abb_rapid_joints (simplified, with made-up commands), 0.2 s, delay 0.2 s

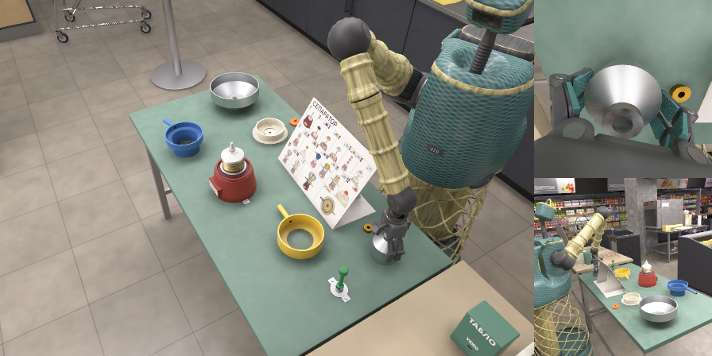R joints 132 6 39 122 -62 -36 -59, 552 39 46, 0 1 -100, -64 -77 0, 95. Torso joints 541. Base. Camera 1439 263 1192, -54 -45 -71, -65 76 0
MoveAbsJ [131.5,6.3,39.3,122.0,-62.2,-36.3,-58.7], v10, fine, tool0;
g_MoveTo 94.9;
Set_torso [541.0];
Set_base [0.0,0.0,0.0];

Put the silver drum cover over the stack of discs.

MoveAbsJ [132.3,7.0,39.9,122.2,-61.3,-37.3,-59.5], v20, fine, tool0;
g_MoveTo 84.0;
